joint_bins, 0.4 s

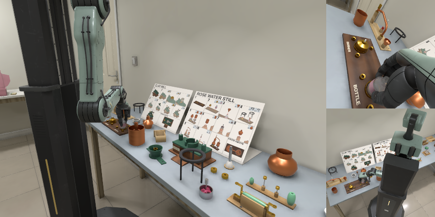R joints -93 -18 115 -1 -60 3, 45 378 58, -1 1 -100, -1 100 1, 32, tips 20 31 148, 31 82 150, 8 82 149, -13 51 67. Torso joints 724. Base. Camera 428 -776 486, -9 96 -27, 100 9 -1

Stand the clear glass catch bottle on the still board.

128 128 124 128 132 128 38 128 128 128 128 128 128 128 128 128 128 128 128 128 128 128 128
